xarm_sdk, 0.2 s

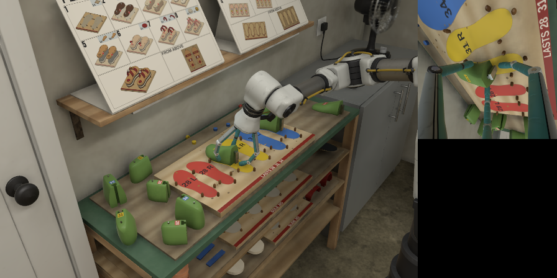R 603 27 54, 38 2 -92, -55 81 -21, 72, tips 0 -45 200, 32 19 198, -39 22 199. Base. Camera -86 848 785, 59 -61 -53, -74 -67 -5
arm.set_servo_cartesian([602.7, 27.3, 53.9, -167.4, 18.6, -141.6])
arm.set_gripper_position(350)
arm.move_thumb(0.0, -45.0, 199.5)
arm.move_index(32.3, 18.5, 198.2)
arm.move_middle(-38.9, 22.4, 199.1)
base.move(0.0, 0.0, 0.0)

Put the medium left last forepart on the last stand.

arm.set_servo_cartesian([601.8, 27.2, 51.4, -167.4, 18.5, -141.6])
arm.set_gripper_position(406)
arm.move_thumb(0.0, -44.8, 199.5)
arm.move_index(48.3, 28.1, 200.4)
arm.move_middle(-38.9, 22.5, 199.1)
base.move(0.0, 0.1, 0.0)
